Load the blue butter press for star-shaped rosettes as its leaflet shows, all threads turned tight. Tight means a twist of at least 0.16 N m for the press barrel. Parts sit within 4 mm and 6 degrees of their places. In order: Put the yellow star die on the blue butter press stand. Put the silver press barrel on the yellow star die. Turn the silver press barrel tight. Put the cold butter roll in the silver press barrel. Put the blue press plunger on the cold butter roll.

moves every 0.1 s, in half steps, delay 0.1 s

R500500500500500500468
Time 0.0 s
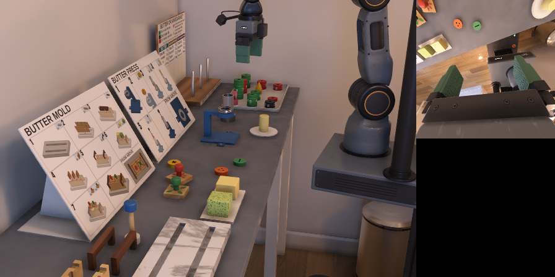C521 R529583633500600500542500591094e613535636

R489510497
R469524493
R443542486
R423556481
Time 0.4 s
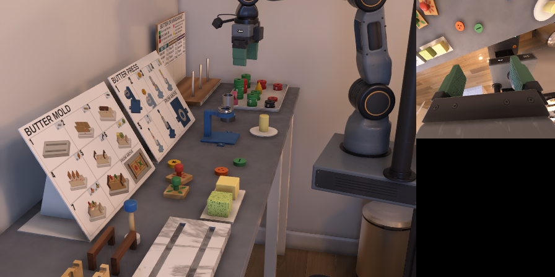C521 R525586632501600500542500591077e610536636

R412564478
R408568478
R405572476
R405572476
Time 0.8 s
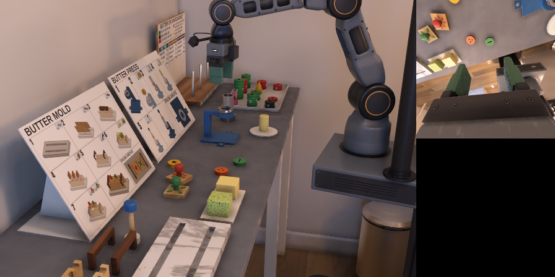C521 R507600627501600500542500591062e592541634

R408574478
R410576479
R417584481
R428596482
